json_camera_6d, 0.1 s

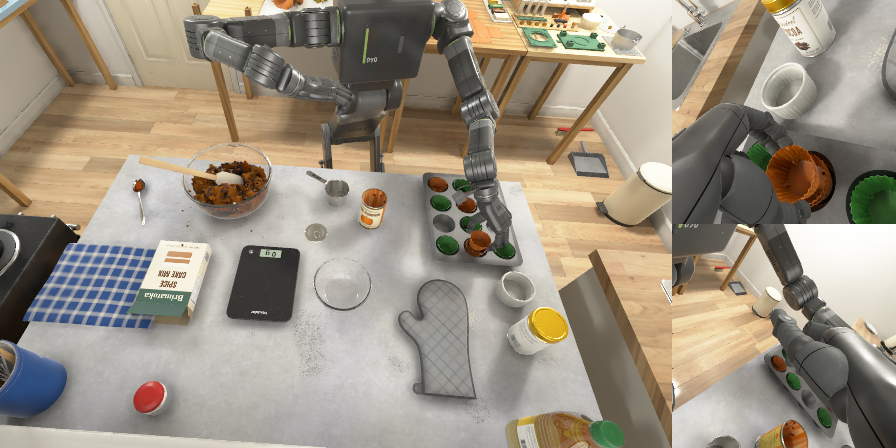R -24 -294 893, 20 49 85, 91 -41 2, 0, tips 64 96 80, 23 81 105, 5 84 111, -13 78 106, -32 68 91. L 413 41 952, -4 57 82, -67 -62 40, 53, tips 15 -12 124, 24 -80 125, 7 -80 125, -10 -41 60, -21 -40 54. Base. Camera 865, 4 -57 -82
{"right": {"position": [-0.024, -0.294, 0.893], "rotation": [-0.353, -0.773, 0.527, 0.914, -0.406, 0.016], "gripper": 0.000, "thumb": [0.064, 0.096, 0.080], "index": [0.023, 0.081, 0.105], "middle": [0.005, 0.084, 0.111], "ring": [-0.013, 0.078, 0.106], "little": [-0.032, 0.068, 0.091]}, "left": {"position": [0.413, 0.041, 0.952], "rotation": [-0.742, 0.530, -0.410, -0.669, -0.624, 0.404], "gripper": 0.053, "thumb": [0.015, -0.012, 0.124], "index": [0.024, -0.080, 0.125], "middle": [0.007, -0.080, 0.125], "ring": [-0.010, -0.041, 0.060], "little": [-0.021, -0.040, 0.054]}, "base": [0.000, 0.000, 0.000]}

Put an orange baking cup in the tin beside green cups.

{"right": {"position": [-0.023, -0.294, 0.893], "rotation": [-0.353, -0.773, 0.527, 0.914, -0.405, 0.017], "gripper": 0.000, "thumb": [0.064, 0.095, 0.079], "index": [0.024, 0.081, 0.106], "middle": [0.005, 0.084, 0.111], "ring": [-0.013, 0.079, 0.106], "little": [-0.032, 0.068, 0.091]}, "left": {"position": [0.393, 0.012, 0.951], "rotation": [-0.742, 0.531, -0.409, -0.669, -0.624, 0.403], "gripper": 0.038, "thumb": [0.015, -0.018, 0.124], "index": [0.024, -0.078, 0.125], "middle": [0.007, -0.077, 0.125], "ring": [-0.010, -0.041, 0.060], "little": [-0.021, -0.039, 0.055]}, "base": [0.000, 0.000, 0.000]}
